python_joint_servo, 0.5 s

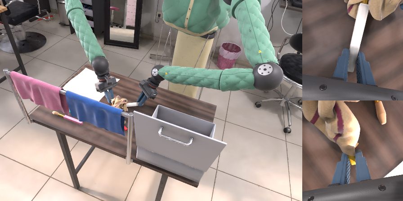R joints 74 39 -109 102 75 -41 -14, 706 -61 781, 8 40 -91, 99 -16 1, 12. L joints 70 42 -112 120 25 -58 78, 618 75 788, 45 -21 -87, -42 -91 0, 15. Torso joints 781. Camera 1330 587 1653, -62 -38 -69, -60 80 10
right.servo_j([1.296, 0.676, -1.902, 1.782, 1.317, -0.723, -0.245])
right.gripper.move(0.012)
left.servo_j([1.223, 0.726, -1.959, 2.098, 0.438, -1.020, 1.355])
left.gripper.move(0.015)
torso.move(0.781)

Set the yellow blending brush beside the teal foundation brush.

right.servo_j([1.348, 0.650, -1.912, 1.726, 1.471, -0.832, -0.508])
right.gripper.move(0.000)
left.servo_j([1.223, 0.726, -1.959, 2.099, 0.437, -1.023, 1.355])
left.gripper.move(0.008)
